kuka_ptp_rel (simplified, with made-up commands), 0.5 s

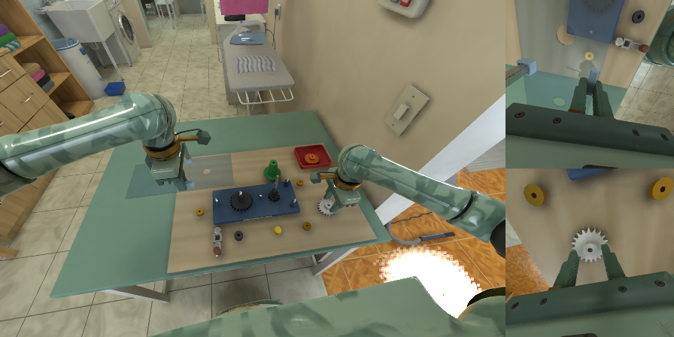R joints 28 56 -42 112 89 -107 -13, 380 -320 53, 1 -1 -100, 100 -3 1, 38. L joints 82 32 -82 106 118 -115 19, 439 120 193, -1 0 -100, -100 3 1, 11. Torso joints 371. Base. Head -10 51. Camera 130 -14 602, 62 -11 -78, -18 -98 0

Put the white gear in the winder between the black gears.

R: PTP_REL {A1 -1.20, A2 -1.02, A3 -0.12, A4 -1.86, A5 -2.23, A6 2.29, A7 -2.15}
L: GRIP(0.2)
